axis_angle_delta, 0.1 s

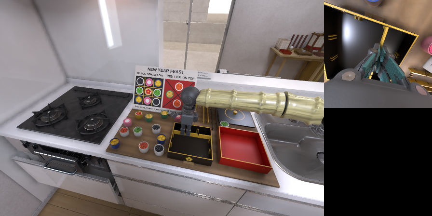R 683 -47 72, 0 0 -100, 100 -10 0, 3. Base. Camera 136 10 653, 78 10 -61, 13 -99 0

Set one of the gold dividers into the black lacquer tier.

position: 0.1 0.0 -1.0; gripper: 0.0
base: 0.0 0.0 0.0
